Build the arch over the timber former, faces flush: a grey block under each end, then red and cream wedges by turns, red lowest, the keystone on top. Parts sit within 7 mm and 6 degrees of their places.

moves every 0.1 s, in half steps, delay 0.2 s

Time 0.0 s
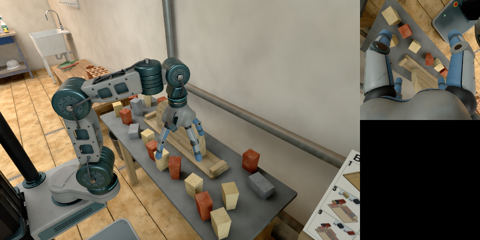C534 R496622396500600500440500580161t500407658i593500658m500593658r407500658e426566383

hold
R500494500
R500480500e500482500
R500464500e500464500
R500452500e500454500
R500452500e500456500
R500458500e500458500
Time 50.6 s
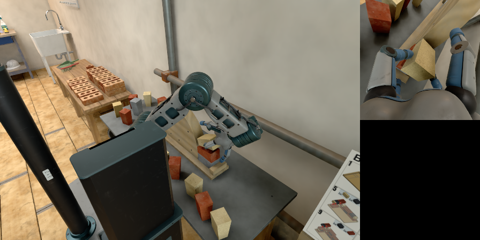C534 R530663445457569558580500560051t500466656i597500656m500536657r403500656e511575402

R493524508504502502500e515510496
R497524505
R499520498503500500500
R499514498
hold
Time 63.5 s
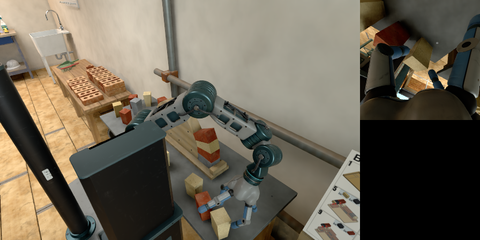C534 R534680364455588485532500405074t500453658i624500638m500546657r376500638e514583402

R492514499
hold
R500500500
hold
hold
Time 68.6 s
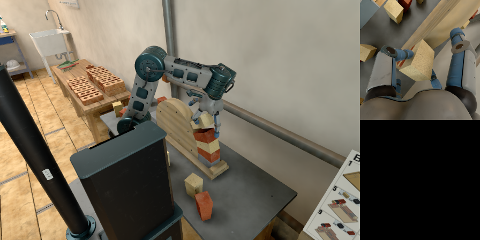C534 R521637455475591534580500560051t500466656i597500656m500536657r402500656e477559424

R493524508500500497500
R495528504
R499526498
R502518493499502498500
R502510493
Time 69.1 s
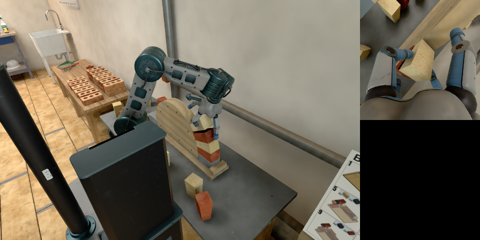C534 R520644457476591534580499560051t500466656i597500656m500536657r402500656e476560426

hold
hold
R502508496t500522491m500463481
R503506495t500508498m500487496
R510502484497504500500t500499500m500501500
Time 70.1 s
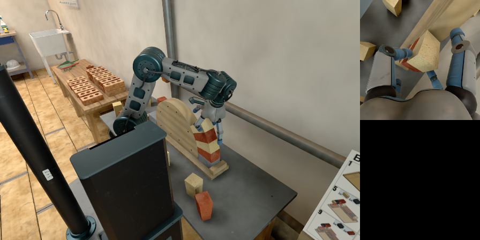C534 R526643449483593532587500549061t500461656i597500656m500540657r402500656e475560425

R511498456472562497500i514500490r491500494
R507504454469562499500i509500493r494500495
R502514450468562502500i506500494r494500495
R497524444468560505500t500501500r494500495
R492532438468558507500i503500497r495500495
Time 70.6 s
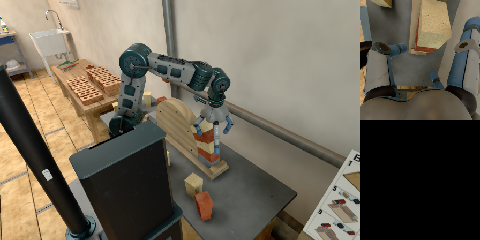C534 R530643436498599514600503496089t500446658i620500642m500553657r384500645e464557428

R487538431467558510500r495500495
R482544425467558516500
R480548419468556520500
R480552416469556522500
R477554416470556523500
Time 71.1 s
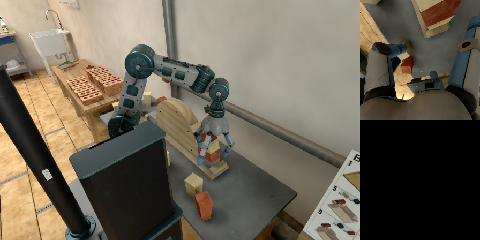C534 R527652417489599490583504444088t500447658i624500638m500553657r377500639e467559431

R477552416471556528500
R479550418475554530500
R481552414482550529500
R479550415487542525500
R484538431491526517500
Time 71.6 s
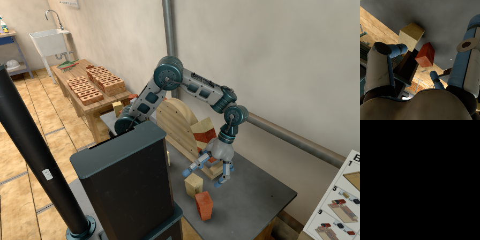C534 R520667392455587481541501409088t500447658i624500638m500553657r376500638e495571423

R488524456495510507500
R494512479498502501500
R497504492
hold
hold
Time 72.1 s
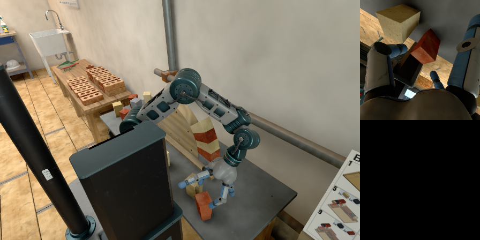C534 R517672382446583484529501404088t500447658i624500638m500553657r376500638e504577415

R498500501
R500512500
R498532501
R498548501
R498556501
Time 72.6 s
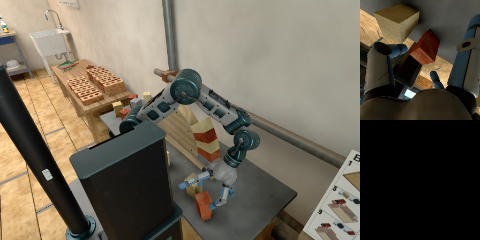C534 R517674382446583484529500404088t500447658i624500638m500553657r376500638e504577415

R500548500
R500536500
R500520500
R500508500
hold
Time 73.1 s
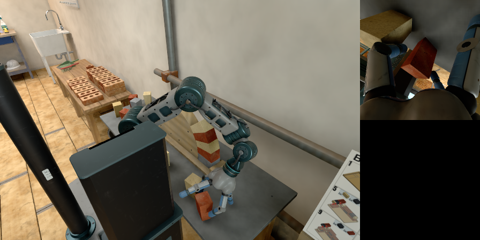C534 R517686382446583484529501404088t500447658i624500638m500553657r376500638e507584414

hold
Rt500506500m500494500
Rt500512500m500488500
Rt500512500m500488500
Rt500512500m500488500
Rt500512500m500488500
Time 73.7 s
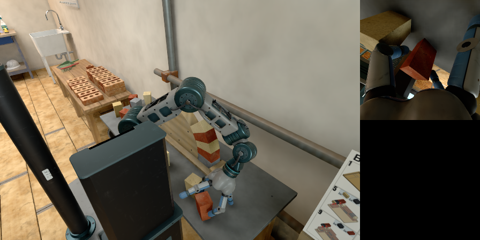C534 R517686382446583484529500404073t500455658i624500638m500546657r376500638e507584414

Rt500504499m500495499
Rt500513495i498500502m500479493r502500502
Rt500524489i495500505m500463482r504500504
Rt500530485i493500506m500455474r507500506
R500492500i493500506r507500505
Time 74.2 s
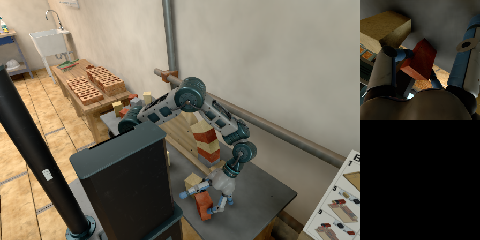C534 R517687382446583484529500404052t500465657i622500640m500536657r378500639e507584414

R500478503500498497500t500530485i493500506m500455473r507500505
R503450510502490493500i493500505r507500505
R504424522504480489500t500529486i494500504r507500505
R507400532505470483500i495500503r507500505
R506388541508464478500i494500504r507500504
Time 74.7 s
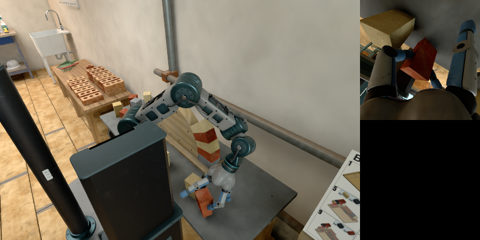C534 R517678384452586482536500407051t500466656i611500648m500536657r388500647e501577417

R504388550513458477500i493500504r507500504
R500394556516456478500i493500504r508500504
R497402561518452481500
R491410566521450481500i496500502r505500503
R484420574522450483500
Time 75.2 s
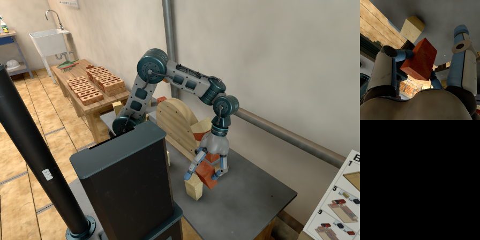C534 R519653395476595479565499424051t500466656i603500653m500536657r398500653e477562426

R479428580523450487500i497500501r503500502
R474434584521448491500
R468438586521448494500i497500501
R465442588518448496500
R462446588516446498500
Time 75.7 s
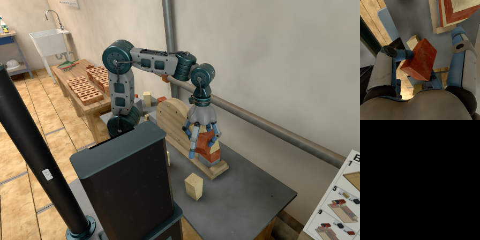C534 R513632419497600493595500468051t500466656i599500655m500536657r402500656e445553432

R466452590514444502500
R469460587512444503500
R480474582512444503500
R494490573512446503500
R511508565512448503500
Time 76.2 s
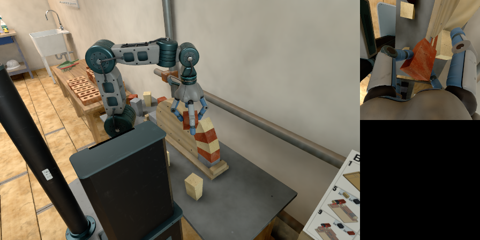C534 R505622440498600502599501513051t500466656i598500655m500536657r403500656e435553433

R525520554512454503500
R526522540510466503500
R521516527507480502500
R513508513
R505502503503498500500
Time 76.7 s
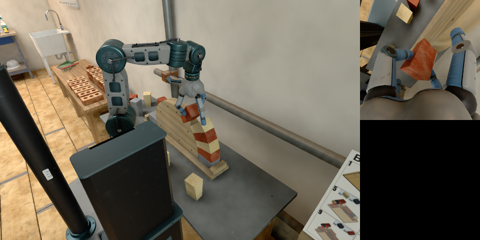C534 R508624454494599509586501551051t500466656i598500655m500536657r403500656e443553433

hold
hold
Rt500529487m500454472
R506504508501496502500
R517514522503490500500
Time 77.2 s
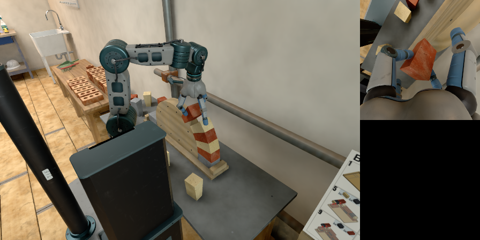C534 R509625456493599510585500553051t500466656i598500655m500536657r403500656e446554433

R527520535504488502500
R529514541503490500500
R520514532502494499500
R505522519
R497526505500498497500
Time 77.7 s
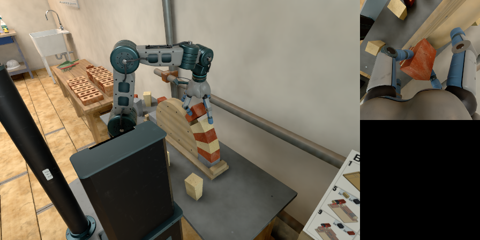C534 R515630464491599511581500559051t500466656i598500655m500536657r403500656e454555435

R499524496
R502518493
R505512493
R502504496
R500502497
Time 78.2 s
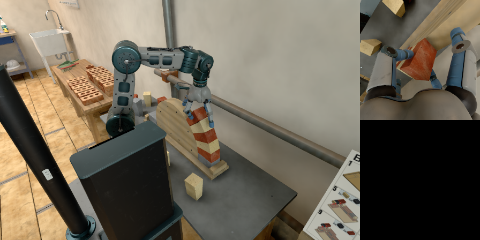C534 R515636463492599512580499560051t500466656i598500655m500536657r403500656e454556436

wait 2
R500504500t500515494m500474489
R500502500t500499500m500499500
R495494504500500500500t500498500m500502500
R490486513499496498500t500496500m500504500
R478472537495486494500t500490500i508500496m500510500r492500496
R471464563493474488500t500481501i517500491m500517500r485500491
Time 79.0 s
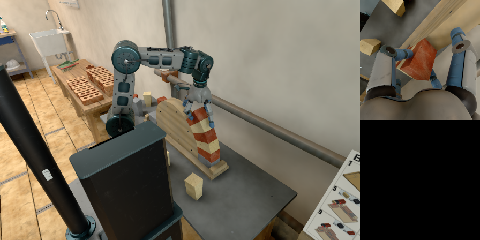C534 R515635464493599512580499560056t500463657i598500655m500538657r403500656e453555436

R468472583494460482500t500486501i518500489m500513500r482500489
R470484595493450478500i515500489r486500490
R473494602492446476500t500499500i509500493m500502500r488500491
R477500604493444475500i506500495r491500493
R483504605497442477500i505500495
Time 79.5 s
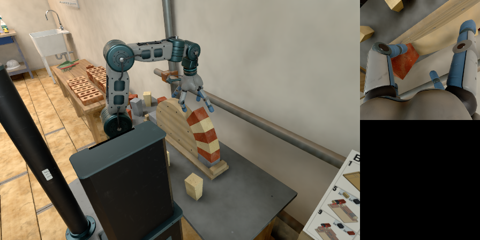C534 R508629483504600506556493583088t500447657i617500644m500553657r384500645e443556443

R487506607498440478500i504500496r496500497
R489508610498440478500
R491510611501442479500
R489512613504444479500
R488514614506444478500
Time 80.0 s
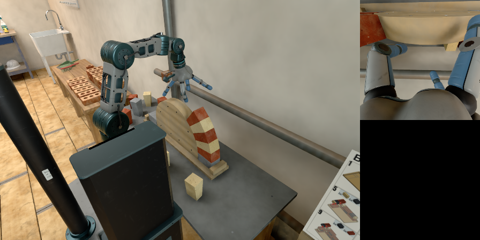C534 R504630508519598508509490599088t500447657i623500639m500553657r376500638e442558452

R480516617509448475500
R473516618513452475500
R462518614516456472500
R454522610521460471500
R444528600525462473500
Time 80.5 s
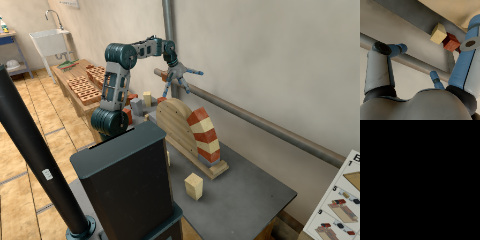C534 R499634542531591528456488589088t500447657i624500638m500553657r376500638e440564465

R441536587527462473500
R449544565527458479500
R460554544522450486500e506510501
R480560516515444490500e535510496
R492562496508440494500
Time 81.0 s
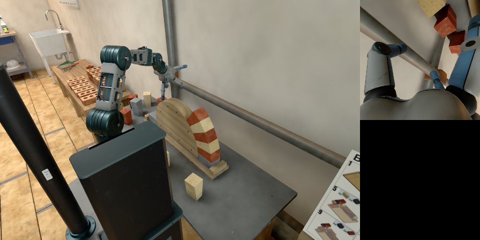C534 R485643565534575557424486563088t500447657i624500638m500553657r376500638e435566468

R507562479500438497500
R518562468496436498500
R525562460493436498500
R528560455493436498500
R533560451492436496500
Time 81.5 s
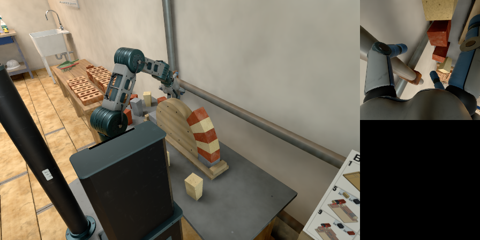C534 R483657564506572569402491519088t500447657i624500638m500553657r376500638e450569468

R537558446489436493500
R542558440491438492500
R545554434491442492500
R548546432493452491500
R545536434494462492500
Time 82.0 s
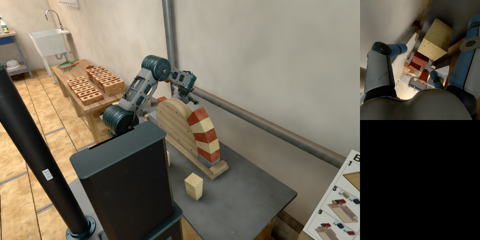C534 R492674549472579554409497458088t500447657i624500638m500553657r376500638e480583469

R535522450496476495500
R524510469
R509504485
hold
R502498499500500500500
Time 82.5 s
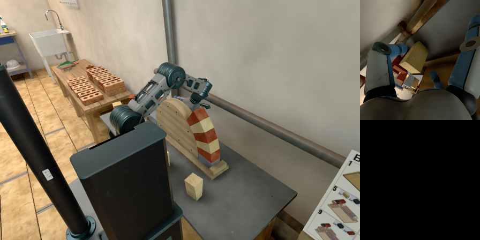C534 R501681537465583544422500437088t500447657i624500638m500553657r376500638e489587466

hold
R500500500
R492504509
R480510526500504500500
R469514542
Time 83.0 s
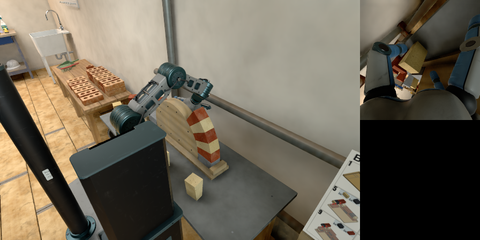C534 R501681536465583544422500437088t500447657i624500638m500553657r376500638e489588466

R465518546500504500500
R470518539
R479514529
R488508517
R495502507
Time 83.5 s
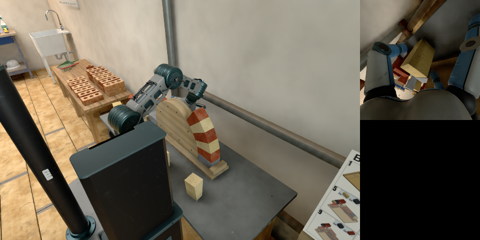C534 R494685546466583544420499439088t500447657i624500638m500553657r376500638e485591472

hold
hold
R500500500
Rt500506500m500494500
Rt500512500m500488500
Rt500512500m500488500
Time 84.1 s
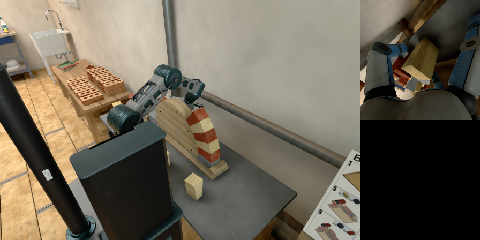C534 R492686547466583545420500439088t500447657i624500638m500553657r376500638e484591472

Rt500512500m500488500
Rt500512500m500488500
Rt500504499m500494499
Rt500512495i497500503m500480492r503500502
Rt500523489i495500505m500463482r505500505
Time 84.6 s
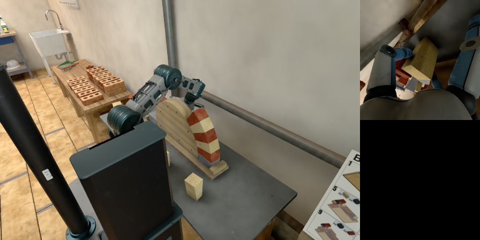C534 R492686547466583545420500439055t500464658i624500638m500538658r376500638e484591472

R500498500t500530485i493500506m500455474r507500506
R502488499500502500500i493500505r507500505
R502474496500508500500i493500505m500455474r507500505
R506444488501524504500i493500505r507500505
R510420480502540509500i493500505r507500505
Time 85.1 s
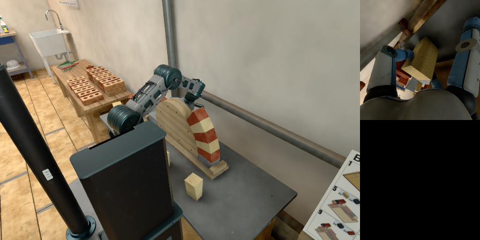C534 R493685547466583545420499440051t500466656i616500645m500536657r384500645e483590472

R515402470501552512500i493500505r507500505
R518398468501560512500i493500504r507500505
R521396468500562510500i493500504r507500504
R527396469501560507500i493500504
R537392469498556504500i493500504m500455473r502500501
